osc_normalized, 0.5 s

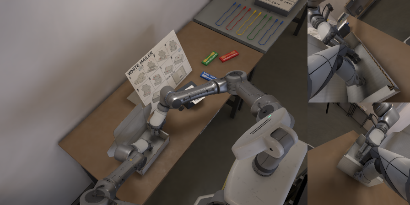R 567 -116 42, 2 9 -100, 2 100 9, 3, tips 16 37 134, 23 57 133, 7 57 133, -11 47 60. L 563 22 19, 10 -2 -100, 7 100 -1, 58, tips 13 -15 134, 26 -90 135, 7 -89 135, -11 -44 70. Base. Camera 96 428 1376, 37 -43 -82, -81 -58 -7

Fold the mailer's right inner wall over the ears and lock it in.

[0.001, -0.003, -0.070, -0.204, 0.014, 0.007, 1.00, 0.000, 0.000, 0.000, 0.000, 0.000, 0.000, 0.000, 0.000, 0.000, 0.000, 0.000, 0.000, -0.002, 0.001, 0.002, 0.000, 0.000, 0.000, -0.16, 0.000, 0.000, 0.000, 0.000, 0.000, 0.000, 0.000, 0.000, 0.000, 0.000, 0.000, 0.000, 0.000, 0.000, 0.000]
